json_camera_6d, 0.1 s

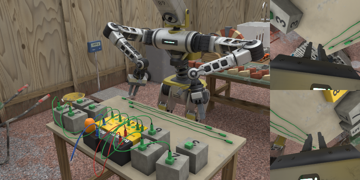R -17 22 1594, -28 82 49, -92 -9 -39, 20. L 326 125 1250, 22 98 3, 35 -11 93, 20. Base. Camera 724, -5 -93 -35
{"right": {"position": [-0.017, 0.022, 1.594], "rotation": [0.275, 0.561, -0.781, -0.918, -0.086, -0.386], "gripper": 0.020}, "left": {"position": [0.326, 0.125, 1.250], "rotation": [-0.910, 0.193, 0.366, 0.351, -0.105, 0.930], "gripper": 0.020}, "base": [0.000, 0.000, 0.000]}

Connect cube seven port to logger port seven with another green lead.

{"right": {"position": [-0.014, 0.026, 1.611], "rotation": [0.349, 0.644, -0.681, -0.884, -0.015, -0.467], "gripper": 0.020}, "left": {"position": [0.347, 0.135, 1.256], "rotation": [-0.836, 0.285, 0.470, 0.450, -0.135, 0.883], "gripper": 0.020}, "base": [0.000, 0.000, 0.000]}
